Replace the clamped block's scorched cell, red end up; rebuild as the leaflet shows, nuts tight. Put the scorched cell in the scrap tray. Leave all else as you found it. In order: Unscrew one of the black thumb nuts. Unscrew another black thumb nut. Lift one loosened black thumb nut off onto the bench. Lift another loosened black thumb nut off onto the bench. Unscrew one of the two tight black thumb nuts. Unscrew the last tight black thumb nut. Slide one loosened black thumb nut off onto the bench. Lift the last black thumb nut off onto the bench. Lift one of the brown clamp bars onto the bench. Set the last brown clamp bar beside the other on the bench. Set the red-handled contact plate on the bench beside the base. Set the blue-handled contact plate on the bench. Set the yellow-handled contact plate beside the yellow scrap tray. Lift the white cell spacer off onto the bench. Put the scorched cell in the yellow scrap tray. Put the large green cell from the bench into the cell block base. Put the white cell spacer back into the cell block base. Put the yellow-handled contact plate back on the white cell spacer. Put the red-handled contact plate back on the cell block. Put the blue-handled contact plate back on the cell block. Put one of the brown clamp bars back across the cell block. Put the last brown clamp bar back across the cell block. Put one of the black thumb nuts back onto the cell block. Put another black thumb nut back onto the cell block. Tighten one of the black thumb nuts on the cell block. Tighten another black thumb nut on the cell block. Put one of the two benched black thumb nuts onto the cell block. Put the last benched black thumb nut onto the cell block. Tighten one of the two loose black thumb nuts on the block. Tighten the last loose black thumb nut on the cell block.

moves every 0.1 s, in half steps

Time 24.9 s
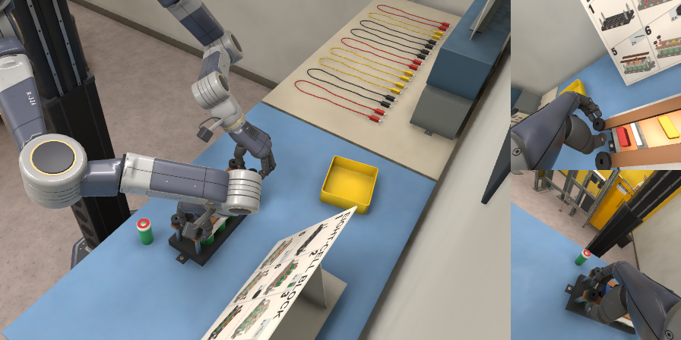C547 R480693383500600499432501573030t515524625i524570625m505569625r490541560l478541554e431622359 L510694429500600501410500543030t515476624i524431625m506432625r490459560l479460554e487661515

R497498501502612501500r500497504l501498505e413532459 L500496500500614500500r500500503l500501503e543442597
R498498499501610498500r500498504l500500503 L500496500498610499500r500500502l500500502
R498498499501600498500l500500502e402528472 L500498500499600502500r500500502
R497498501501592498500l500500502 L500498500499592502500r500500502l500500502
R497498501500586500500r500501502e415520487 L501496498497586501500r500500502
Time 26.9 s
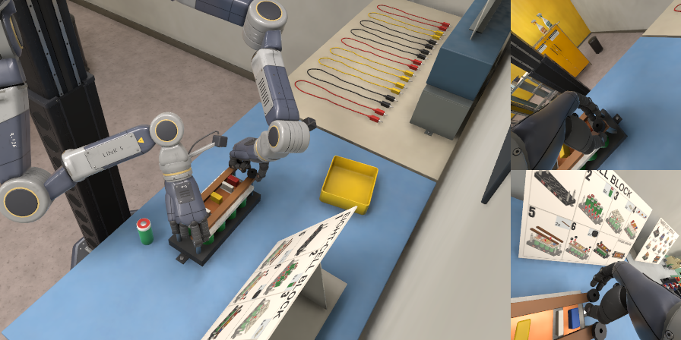C547 R480693383501600501527500404031t515524625i524570625m506570625r490540566l479539560e398665382 L510694429500600499560499420031t515476624i524430625m506431625r490459566l479461560e513620477

R499500504497554503500 L499500502502554501500
L497500501
R497500503499502502500
hold
R497500501t500506500i500495500m500496500 Lt500495500i500505500m500505500
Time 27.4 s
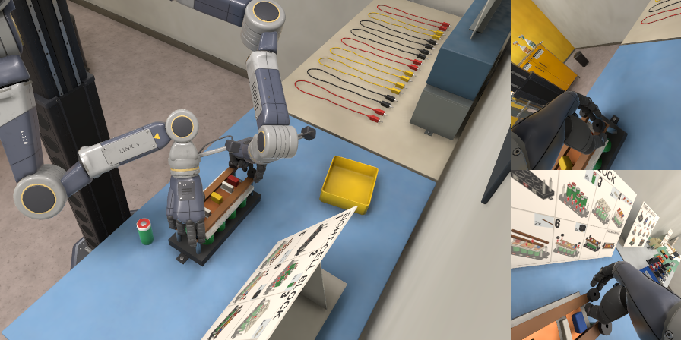C547 R480694383500600500512500401031t515524625i524570625m506570625r490540566l479539560e406664384 L510694429500600500547500412031t515476624i524430625m506431625r490459566l479461560e511618473

R498500499 L499498502499500497500
R496502499502498501500i500495500m500496500 Lt500495500i500505500m500506500
Rt500505500i500495500m500496500 Lt499500500i500505500m500506500
Rt500500499i500495500m500496500 L497498501500498500500t500501500i500505500m500506500
Rt500499500i500499500m500496501 Li500506500m500501500
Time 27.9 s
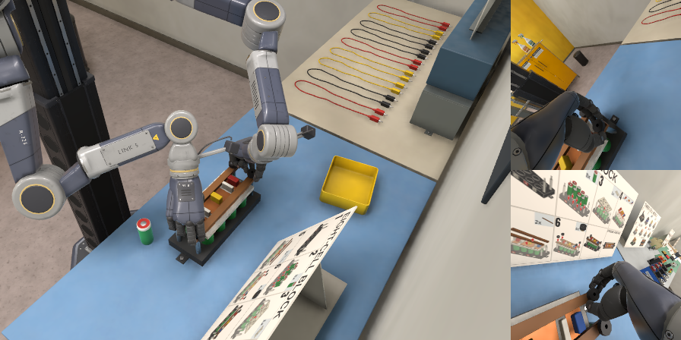C547 R479694383500600500513500401020t515528625i524564626m506564625r490540566l479539560e405664384 L510694429501600500548500412021t515474625i524438626m507438626r490459566l479461560e512618474

R497498501500498500500m500498500 Lt500497500i500501500m500502499
Rt500507499i499496499m500499499 L500498500500498500500t501491498i499503498m500505497r500500499l500500499
R499498504500484500500t501513497i499493498m500497498r500500497l500500498 L500498500498484499500t501486497i499506498m499507497r500500497l500500497
R499498504500444500500m500496498e451504484 L499498502498444499500t501487496i499507497m499508496l501500497e508510524
R497498501500406500500r500500497l501500497 L497498501498406499500t502486496i499508497m499509496r500500497
